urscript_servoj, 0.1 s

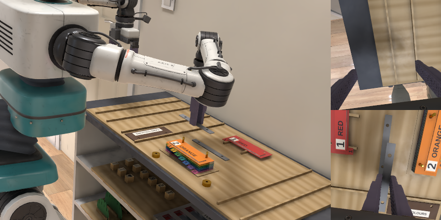R joints 79 37 -74 96 82 -99 -33, 487 -177 886, 1 0 -100, -100 0 -1, 17. L joints 101 46 -90 113 -80 94 -112, 410 179 953, 0 0 -100, 0 -100 0, 128. Torso joints 317. Base. Camera -401 -1131 1399, 58 73 -35, 80 -58 11
servoj([1.3767, 0.6542, -1.2978, 1.6723, 1.4252, -1.7278, -0.5827]) # right
rq_move(220) # right
servoj([1.7630, 0.7942, -1.5725, 1.9652, -1.3935, 1.6419, -1.9621]) # left
rq_move(0) # left
set_torso([0.317])
set_base([0.000, 0.000, 0.0000])

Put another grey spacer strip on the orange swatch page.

servoj([1.3332, 0.8510, -1.2662, 1.8613, 1.4590, -1.7332, -0.5896]) # right
rq_move(236) # right
servoj([1.7637, 0.7933, -1.5727, 1.9656, -1.3942, 1.6428, -1.9610]) # left
